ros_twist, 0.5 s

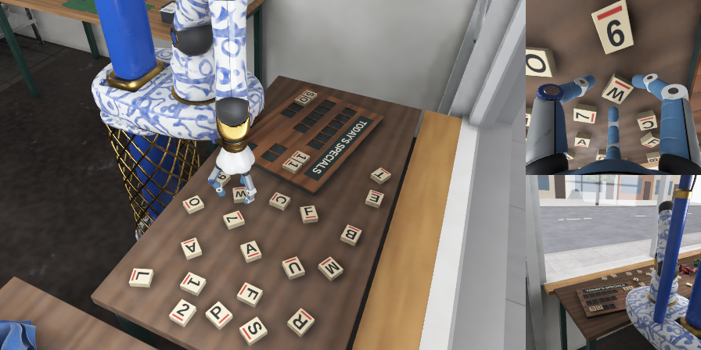R 287 -207 27, 0 0 -100, 83 56 0, 62, tips 0 -38 147, 34 20 147, -34 20 146. Base. Camera 658 -837 777, -31 65 -69, 90 43 0

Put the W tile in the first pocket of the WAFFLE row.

twist: {linear: {x: -0.001, y: 0.000, z: -0.014}, angular: {x: 0.00, y: 0.00, z: 0.00}}
gripper: {position: 0.029}
thumb: {thumb_x: 0.000, thumb_y: 0.022, thumb_z: -0.003}
index: {index_x: -0.019, index_y: -0.009, index_z: -0.003}
middle: {middle_x: 0.018, middle_y: -0.010, middle_z: -0.003}
cmd_vel: {linear: {x: 0.000, y: 0.000}, angular: {z: 0.000}}
